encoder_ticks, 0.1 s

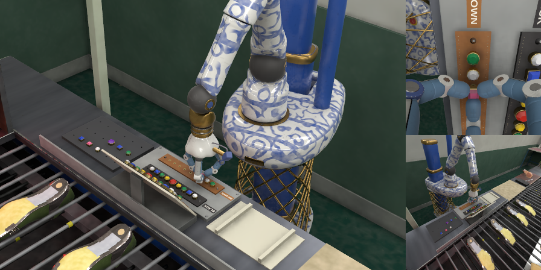R joints -10 21 -24 133 19 30 19, 381 -59 20, -1 2 -100, 67 -74 -2, 11, tips 0 -14 132, 12 7 132, -12 7 132. Torso joints 464. Base. Camera 1563 471 1068, -75 -34 -57, -42 91 2
1933,2284,1778,3561,2264,2388,2263,11,0,-14,132,12,7,132,-12,7,132,464,0,0,2048

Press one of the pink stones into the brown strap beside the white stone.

1945,2299,1790,3564,2279,2370,2248,0,0,-5,126,0,0,122,0,0,124,464,0,0,2048
